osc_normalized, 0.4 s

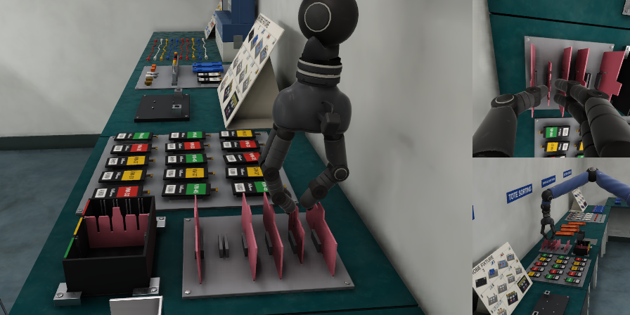R 796 -431 89, -10 2 -100, -98 18 10, 10, tips 0 -17 176, 15 15 178, -15 16 178. Camera 535 -1006 416, 25 89 -39, 96 -27 0

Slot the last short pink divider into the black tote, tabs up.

[0.005, -0.001, -0.136, 0.001, -0.009, 0.001, 1.00, 0.000, 0.022, 0.002, 0.000, -0.025, 0.002, 0.000, -0.021, 0.001]
